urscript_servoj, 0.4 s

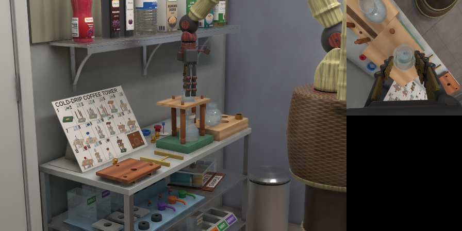R joints -3 27 19 93 0 41 -40, 634 28 244, 1 0 -100, -68 73 -1, 56. Torso joints 275. Base. Camera -282 1963 657, 44 -87 -24, -89 -45 0
servoj([-0.0443, 0.4750, 0.3288, 1.6156, 0.0003, 0.7086, -0.7026])
rq_move(147)
set_torso([0.275])
set_base([0.000, 0.000, 0.0000])

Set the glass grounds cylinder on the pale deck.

servoj([-0.0440, 0.4774, 0.3284, 1.6133, -0.0012, 0.7096, -0.7015])
rq_move(112)
